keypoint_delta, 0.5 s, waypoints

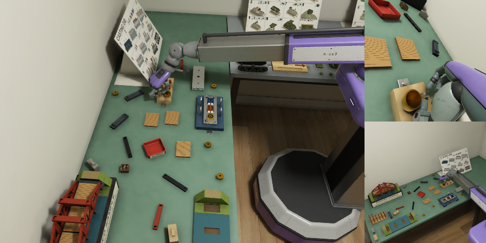R -86 954 1000, 0 100 0, -81 0 -59, 7, tips 17 30 104, 18 66 105, 6 36 86, -9 32 78, -18 32 70. Base. Camera 975, 1 75 66, 100 -2 0

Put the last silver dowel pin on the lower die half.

R500501500495499497506499504t500505501i501492499m500500500r500500499l500500501 B500500500
